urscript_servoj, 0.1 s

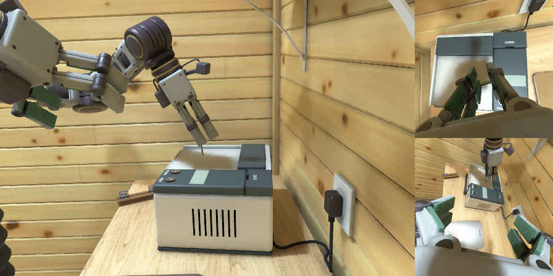R joints 51 45 -31 138 -105 78 0, 452 -36 344, 41 68 -61, 91 -36 22, 112. L joints 64 54 -52 116 59 -97 -121, 600 250 231, 45 6 -89, 16 -99 2, 23. Torso joints 355. Camera 625 -514 414, -2 97 -25, 100 1 -4
servoj([0.8873, 0.7813, -0.5383, 2.4001, -1.8337, 1.3681, 0.0010]) # right
rq_move(0) # right
servoj([1.1204, 0.9453, -0.9050, 2.0244, 1.0305, -1.6937, -2.1161]) # left
rq_move(203) # left
set_torso([0.355])

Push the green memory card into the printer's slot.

servoj([0.8861, 0.7819, -0.5372, 2.4000, -1.8325, 1.3670, -0.0003]) # right
servoj([1.1752, 0.8360, -0.9338, 1.8759, 1.0756, -1.6917, -2.3035]) # left
rq_move(255) # left
